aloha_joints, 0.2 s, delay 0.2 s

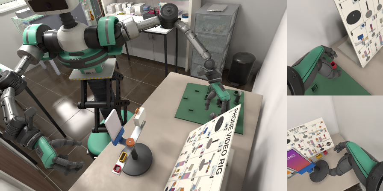R joints 83 8 -77 55 106 -40 23, 610 164 212, -31 70 -64, 92 40 -1, 72, tips 14 3 124, 24 90 126, 6 91 125, -10 40 66, -21 39 60. L joints 61 112 -90 83 145 -22 -13, 334 691 102, 27 -29 -92, -74 -68 0, 50, tips 15 -14 125, 24 -79 126, 6 -79 125, -10 -40 66, -21 -39 59. Torso joints 266. Base. Camera 869 475 721, -72 -14 -68, -7 99 -12
[1.067, 1.955, -1.579, 1.451, 2.531, -0.388, -0.225, 0.52, 0.015, -0.014, 0.125, 0.024, -0.079, 0.126, 0.006, -0.079, 0.125, -0.010, -0.040, 0.066, -0.021, -0.039, 0.059, 1.446, 0.144, -1.340, 0.956, 1.858, -0.704, 0.410, 0.75, 0.014, 0.003, 0.124, 0.024, 0.090, 0.126, 0.006, 0.091, 0.125, -0.010, 0.040, 0.066, -0.021, 0.039, 0.060, 0.266, 0.000, 0.000, 0.000]

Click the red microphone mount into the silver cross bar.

[0.950, 1.920, -1.587, 1.433, 2.433, -0.193, 0.109, 0.52, 0.015, -0.014, 0.125, 0.024, -0.079, 0.126, 0.006, -0.079, 0.125, -0.010, -0.040, 0.066, -0.021, -0.039, 0.059, 1.438, 0.138, -1.337, 0.943, 1.862, -0.704, 0.397, 0.75, 0.014, 0.003, 0.124, 0.024, 0.090, 0.126, 0.006, 0.091, 0.125, -0.009, 0.040, 0.066, -0.021, 0.039, 0.059, 0.269, 0.000, 0.000, 0.000]
